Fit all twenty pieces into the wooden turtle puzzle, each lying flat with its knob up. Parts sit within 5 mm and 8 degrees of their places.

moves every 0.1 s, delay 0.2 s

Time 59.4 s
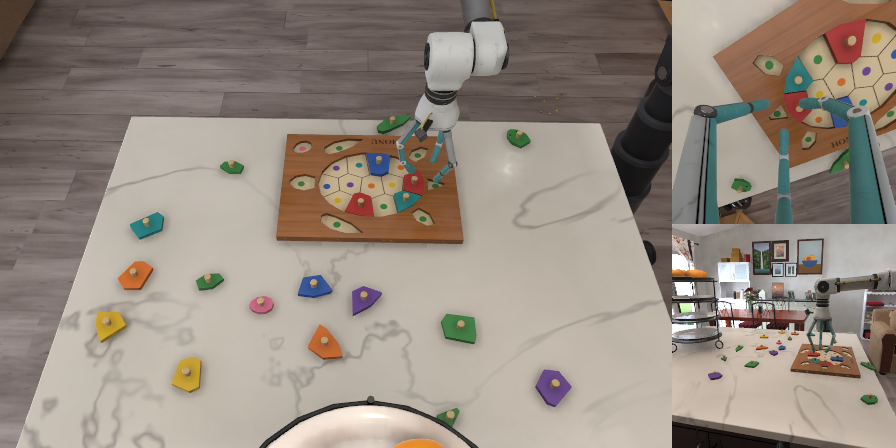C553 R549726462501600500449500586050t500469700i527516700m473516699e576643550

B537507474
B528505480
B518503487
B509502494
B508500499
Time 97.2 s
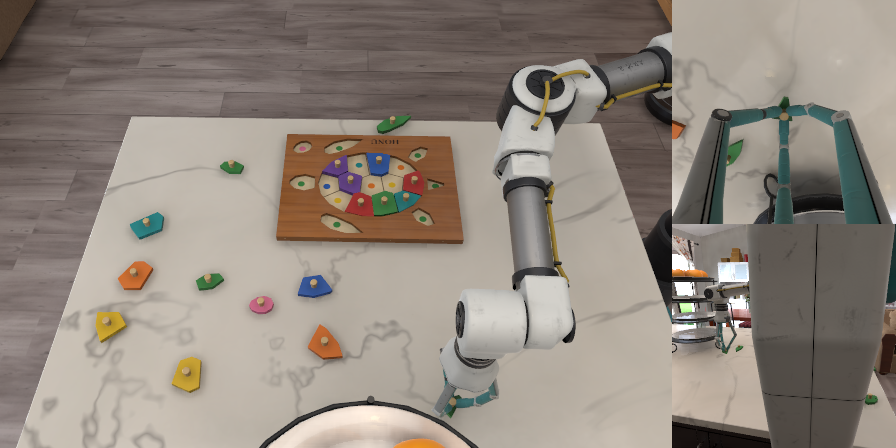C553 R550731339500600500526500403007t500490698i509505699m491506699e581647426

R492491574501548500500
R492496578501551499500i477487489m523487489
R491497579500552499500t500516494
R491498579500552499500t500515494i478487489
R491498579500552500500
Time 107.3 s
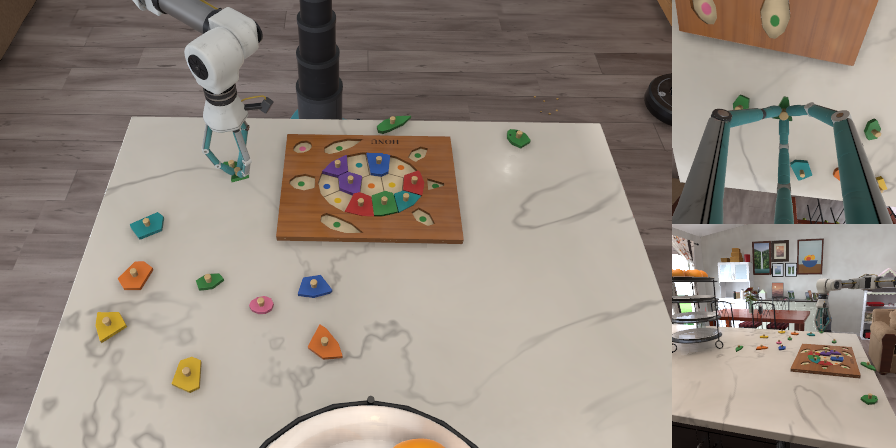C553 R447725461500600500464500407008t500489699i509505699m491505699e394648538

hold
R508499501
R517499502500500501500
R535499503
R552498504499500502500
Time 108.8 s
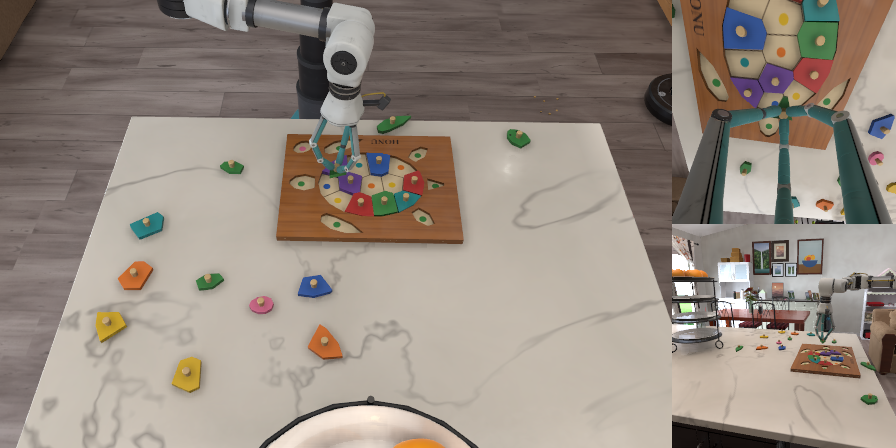C553 R501725464493600498465496407008t500489699i508505698m491505699e429647511

R589504508499499503500e588500483
R585511508e585500490
R573519507498500502500e576504496
R558526506i481490491m520487490e563508500
R538526504
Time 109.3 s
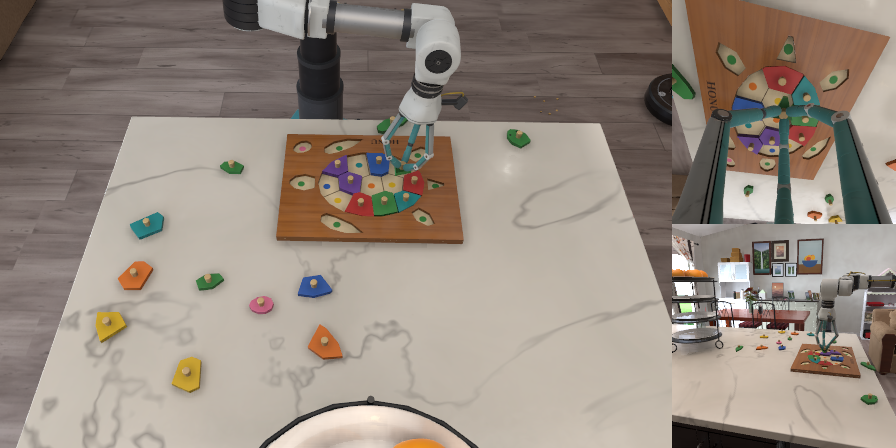C553 R540727467487599498465494406008t500489699i508505698m491505699e463647502

R521522503499500500500
R509514502
hold
hold
Rt499513495
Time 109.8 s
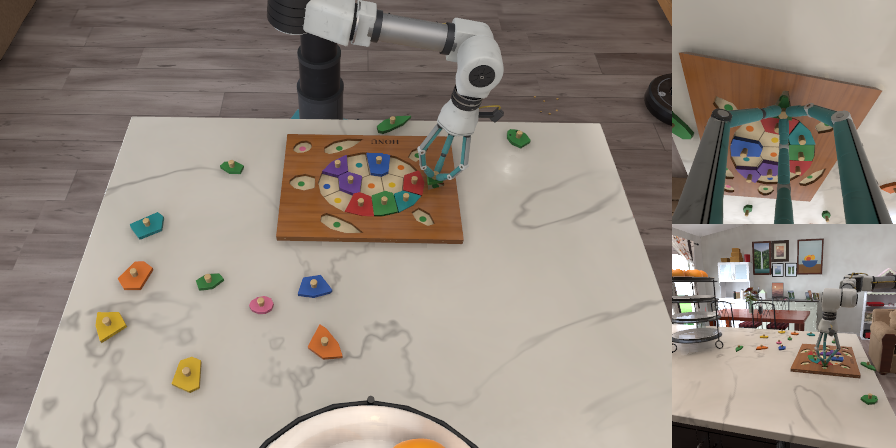C553 R556737468485599497465492407008t500489699i508505698m491505699e481650503

Rt499513496i482489492
hold
R498499501501500500500t499514495i481489491m521487490
R497501500503501500500
R497503500504501500500t499513495i482491492m519488491
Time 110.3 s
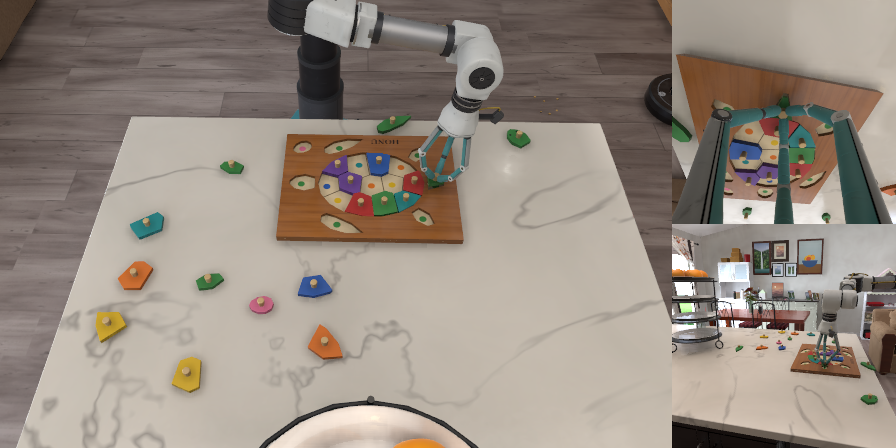C553 R557737468486599496466492406008t500488699i508504698m491505698e481650503

R497504500
R499504501
R502502501t499514495i481490491m521487490
R503501502t499515495i480489491
R502500502500500498500
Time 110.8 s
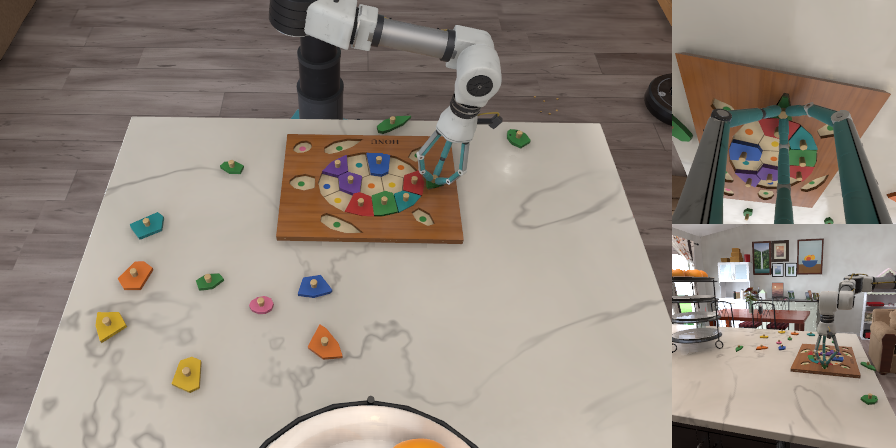C553 R556739468486599500465495407008t500489699i508504698m491505698e481651503

R499501502500500495500
R496502501500500492500
R495502501500500491500
R495503502500500491500t499514495i481490492
R496503502500500492500
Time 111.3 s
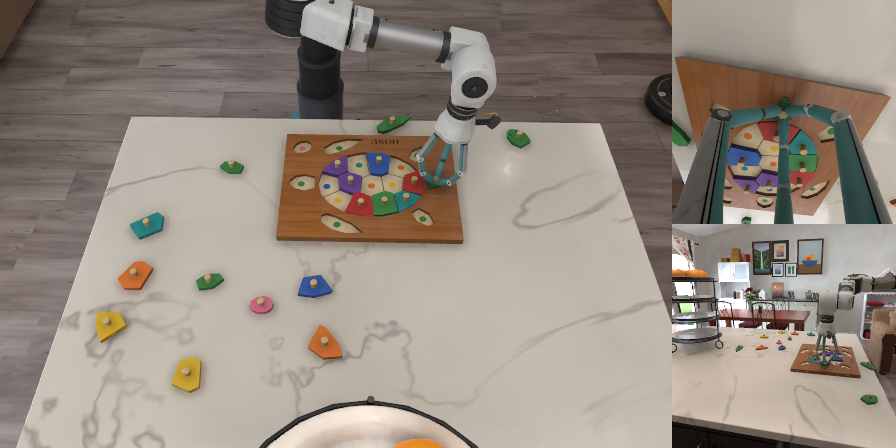C553 R557740468491600501465497407007t500489699i508504698m491505698e479651502

R497502502
hold
hold
Rt499515495i481489492m521486490
hold
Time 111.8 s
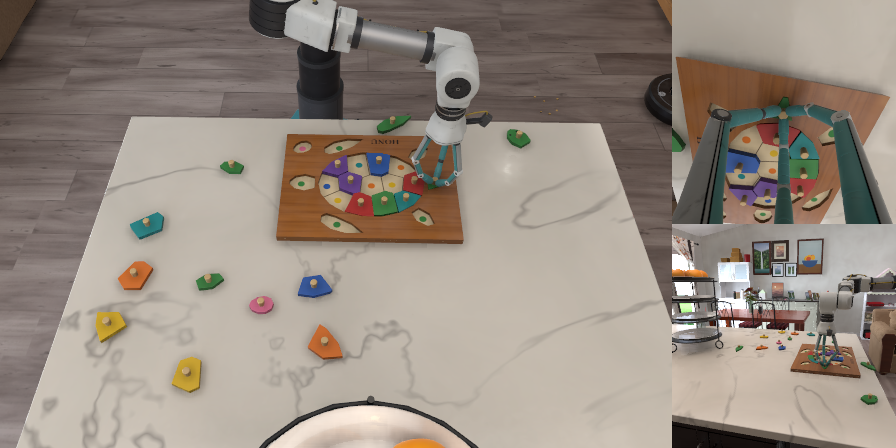C553 R556741468500600500464500407007t500489699i508505698m491505698e472651502

Rt499513496i484491493m518488492
Rt500505498i493496497m508495497
R499500502t500499500i500501500m499500500
Rt500499500i501501500m499501500
Rt500498500i501501500m499501500
Rt500498500i502501500m499501500
R499497502t500496500i504502500m496502500
R499491502t500490500i510506500m491505500
R499484502t500485500i514508500m487508500
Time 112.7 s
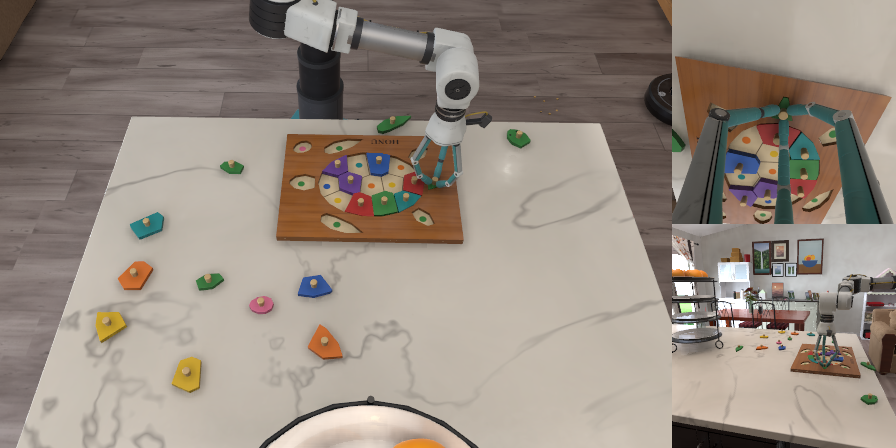C553 R556741468499600501464500407013t500486699i510506699m489506699e472651502

R498482504t500487501i513507501m488507501
R497484508
R492485520499501500500
R487485534t500499500i501501500
R480486551500502500500m499501500
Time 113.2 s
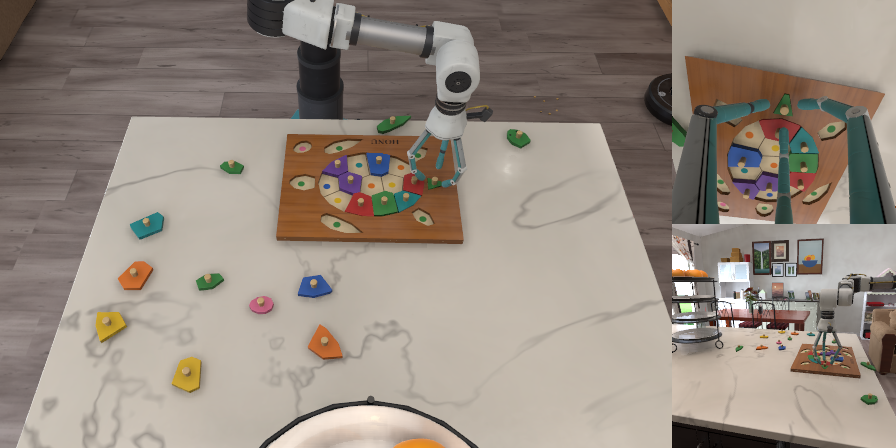C553 R556737469499600501464500407047t500469700i526515700m474515700e470650502

R475489563500502500500
R472493571500503500500
R470497575500503500500
R470501576501503500500
R470505575501503500500
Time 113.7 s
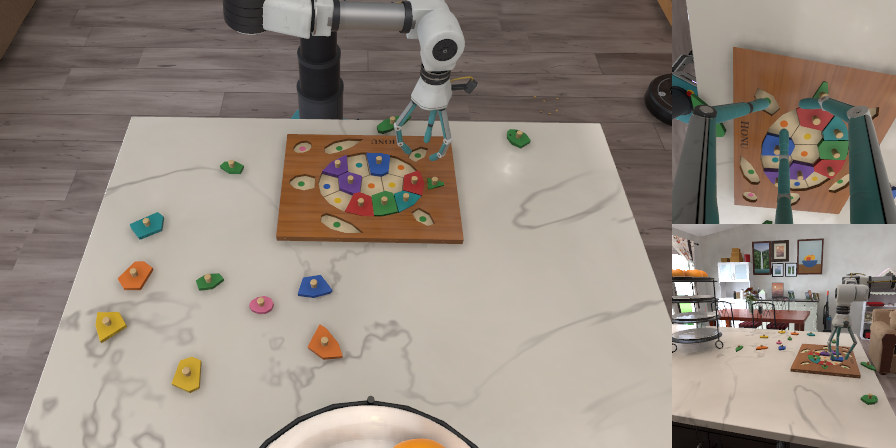C553 R548733487500600499462499407050t500468700i527516700m473516700e458649503

R473510567
R478513557501502501500
R484514540
R491512524
R495508512
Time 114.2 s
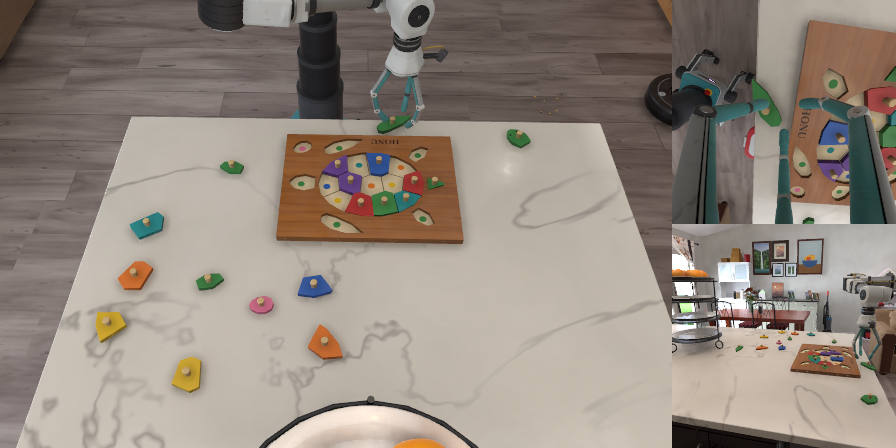C553 R537735515500600499459499409050t500468700i527516700m473516700e447649505

hold
hold
hold
hold
hold
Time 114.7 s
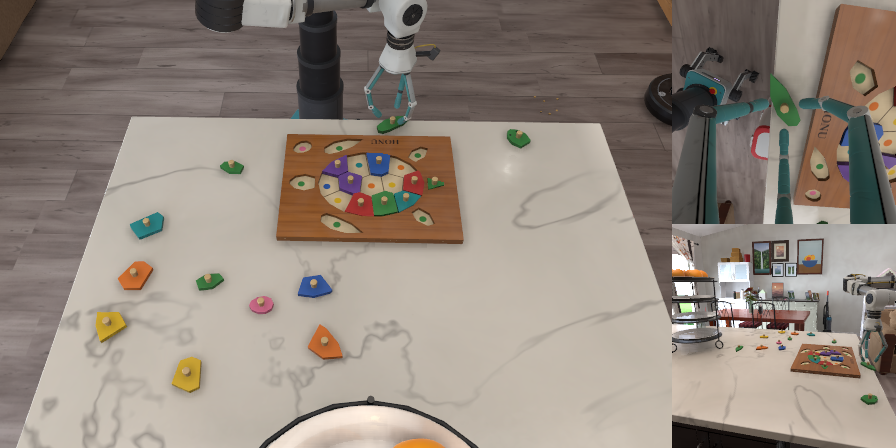C553 R534739521499600500458500409050t500468700i527516700m473516700e446650505

R500499501
hold
R501499501
hold
R500499501
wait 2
R500504502499500499500t500505500i496498500m504497500e498495501
R500509502t500511500i491495500m509495500e499495500
R500512502t500513500i489494500m511494500
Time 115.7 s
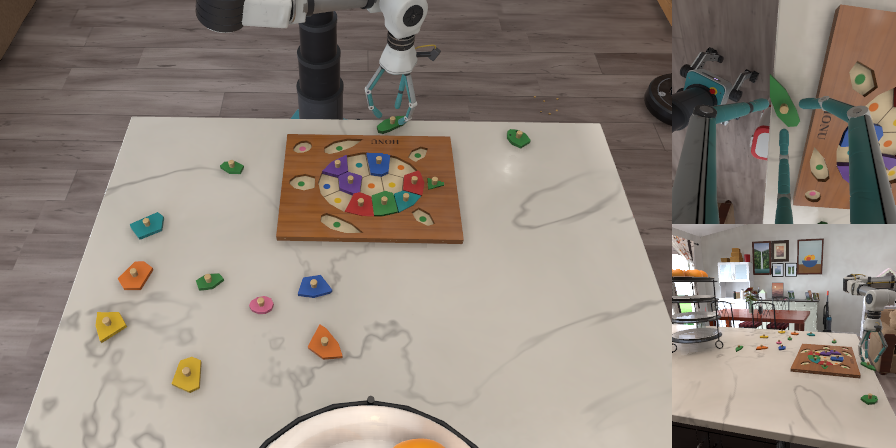C553 R535739521499600500458500409050t500468700i527516700m473516700e446650505

R500512502t500513500i490494500m511494500
Rt500507500i490494500m510494500
R499503501t500508497i490494496m510494496
Rt500503500i499499500m502499500
Rt500502500i498499500m502499500
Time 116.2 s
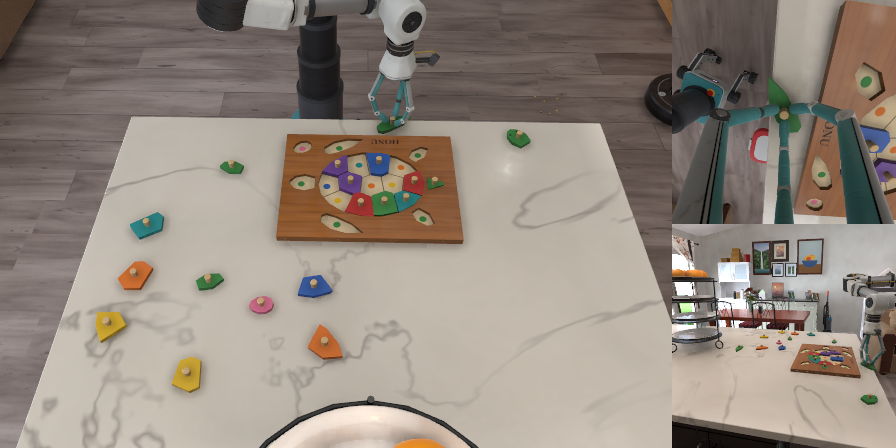C553 R535743521500600499458499409015t500486700i512507700m488507700e447649505

Rt500512496i484491494m516491494
R500498502t500523490i470483485m530482485
R499491502t500525489i469482484m531482483
R497481501t500521491i473484486m528483486
R489470495500501500500t500519492i474484487m526484486
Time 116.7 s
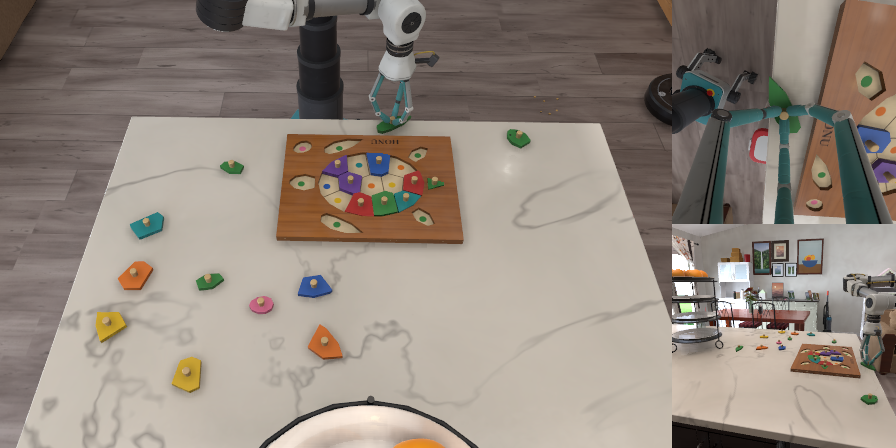C553 R535743521500600499458499409007t500490698i509506698m492506699e447649505

R479464488500502501500t500518493i475484488m525484487
R464467478499504501500
R452476471499505502500i476485488
R443490465499506503500t500518493m524484488
R440500463499506503500
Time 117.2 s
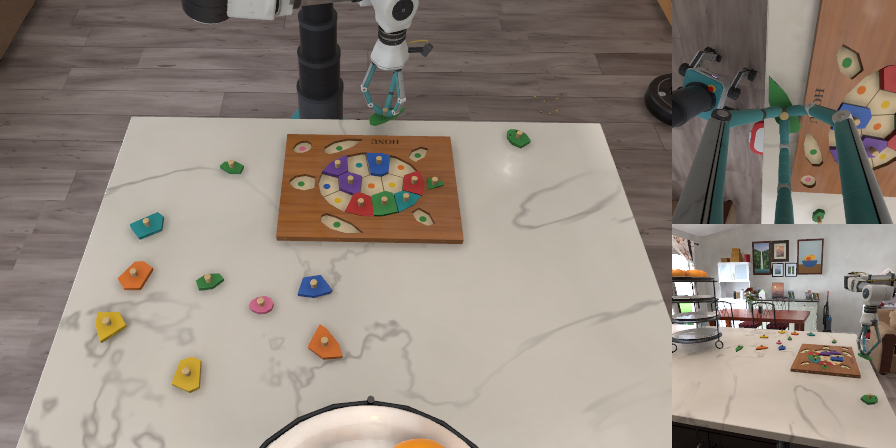C553 R528733516500600499456499410007t500490698i509506698m492506699e440646507

R444509465499506503500
R451513470498505503500e466495519
R465513479
R479511488499502502500
hold
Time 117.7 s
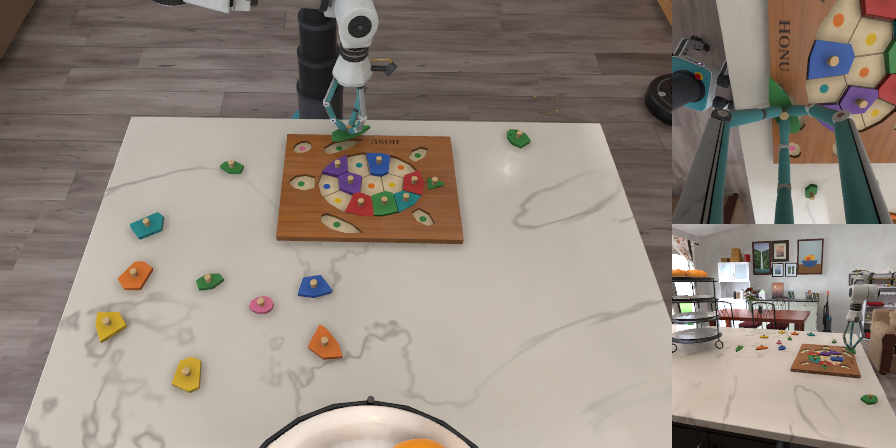C553 R506734502496600498449496414007t500490698i509506698m492506699e421642515

hold
R499500501
hold
hold
hold
R500501502499499501500
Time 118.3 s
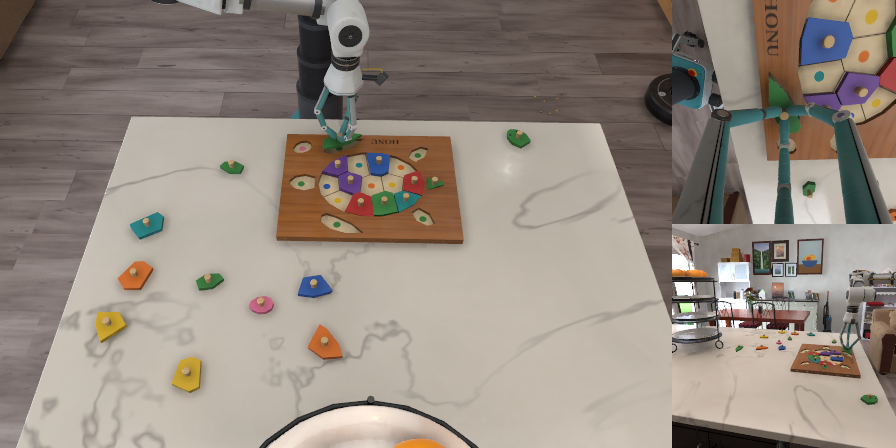C553 R502737499494600498448495415007t500490698i509506698m492506699e418642517

R501503502498498502500t500517493
R502505502498497502500
R502506501
R501505501499499501500t500518493i475484487m525484487
R502503502t500519493m526483486
R504501503
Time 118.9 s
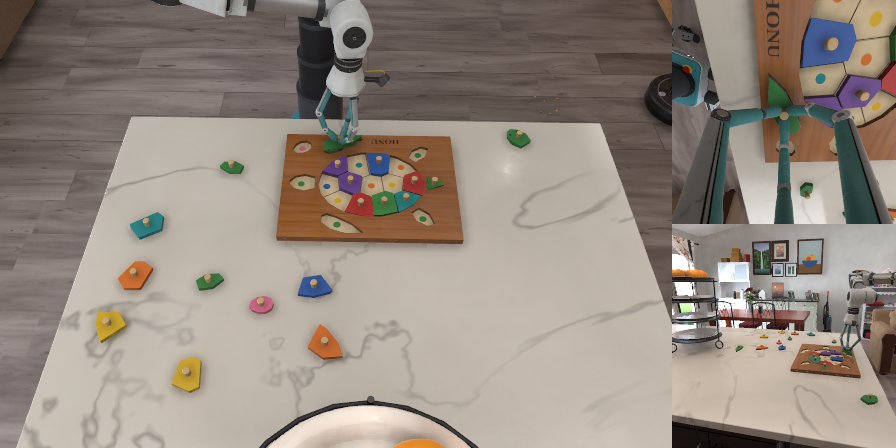C553 R502738499493600496450493414007t500490698i509505698m492505699e420642516

R504500503500500499500
R503501502501500498500
R500502501501500497500
R499503501501500496500
R499503501501500496500
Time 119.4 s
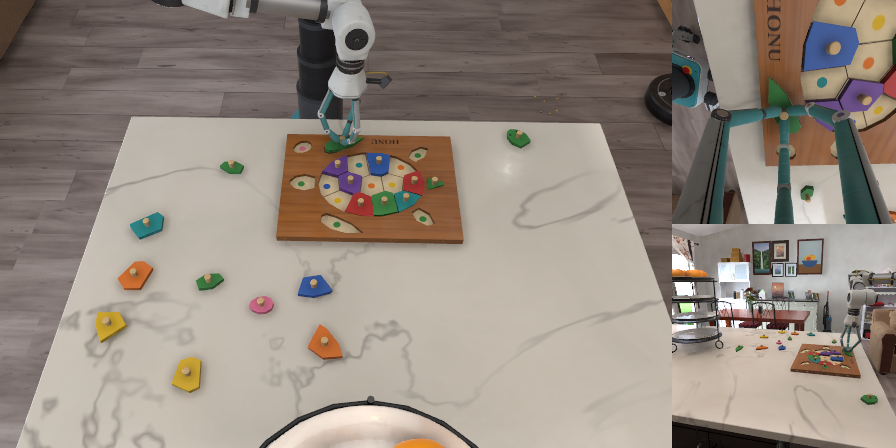C553 R503740499493600496450493413007t500490698i509505698m491505698e421643515

R498504501501500496500
hold
hold
hold
hold
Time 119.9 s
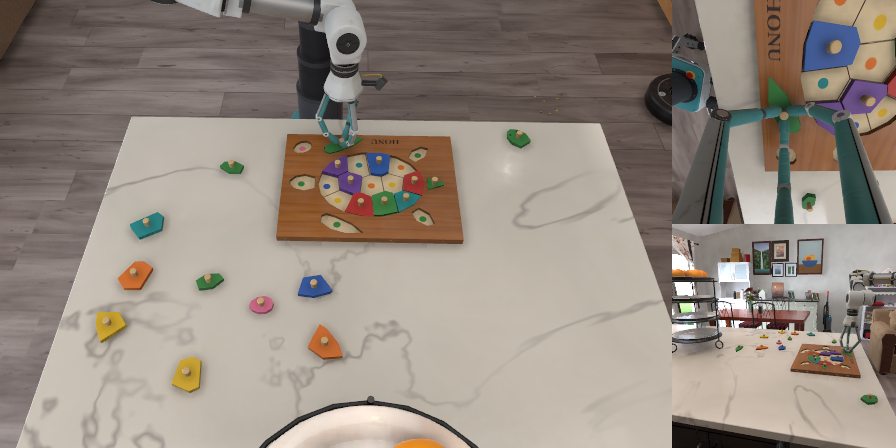C553 R503741499498600497450497413007t500490698i509505698m492505698e418642517

Rt500514495i481487491m520487490
R500499502t500505498i493496497m507495497
Rt500499500i501500500m499500500
Rt500499500i501501500m499501500
R500498501t500498500i501501500m499501500
R500497501t500498500i501501500m499501500
R500491501t500494500i505502500m494503500
R499485501t500488501i511506500m489506500
R497482501t500483501i515508500m485508500
R492483500t500488501i511506501
